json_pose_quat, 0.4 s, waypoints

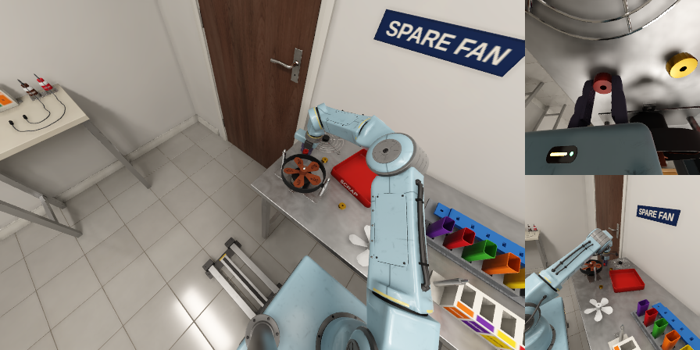R 549 455 17, -1 1 -100, 6 -100 -1, 25. Camera -8 232 661, 42 38 -83, 67 -74 0
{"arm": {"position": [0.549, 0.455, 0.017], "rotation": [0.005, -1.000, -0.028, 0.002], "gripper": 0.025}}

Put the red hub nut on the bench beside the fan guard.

{"arm": {"position": [0.549, 0.455, 0.015], "rotation": [0.004, -1.000, -0.028, 0.003], "gripper": 0.037}}
